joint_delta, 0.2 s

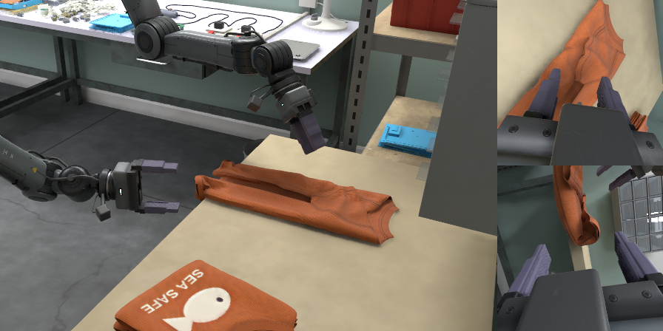R joints 16 26 -95 73 69 3 -44, 424 -80 752, 93 37 1, -1 0 100, 89. L joints 25 -4 -11 73 -15 -58 69, 686 74 850, 60 -25 -76, 47 -66 58, 52. Torso joints 432. Base. Camera 964 -964 1366, -34 81 -47, 92 40 4

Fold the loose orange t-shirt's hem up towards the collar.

L475522480544483505477500 B500500500
